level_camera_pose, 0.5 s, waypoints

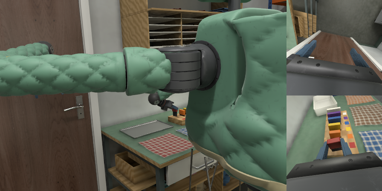R 201 434 1648, 69 50 53, 64 -7 -76, 39. L -467 187 1115, 0 100 0, -83 0 -56, 110. Base. Camera 1346, -1 19 98, 100 6 0
R550609662569550553564493424039 L383547529500600500417500444110 B500500500

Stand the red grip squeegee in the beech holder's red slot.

R554610665574543553558499419001
